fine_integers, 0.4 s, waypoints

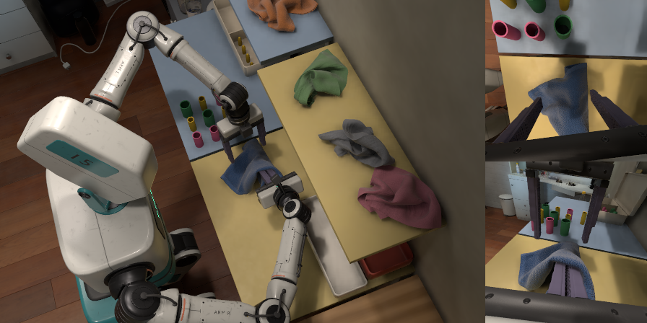R 466 121 71, -8 88 -47, 100 9 0, 4. L 443 183 92, 2 -10 -99, 98 17 0, 102. Base. Camera 267 -600 1515, 9 46 -88, 93 -35 -9
46560,12102,7105,-14739,-16116,-8864,418,44315,18348,9198,19648,23419,-970,10196,0,0,0

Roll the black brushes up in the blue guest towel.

46547,12101,7151,-14716,-16126,-8862,0,45971,18473,7284,20177,23143,-885,9196,-12,-11,-1
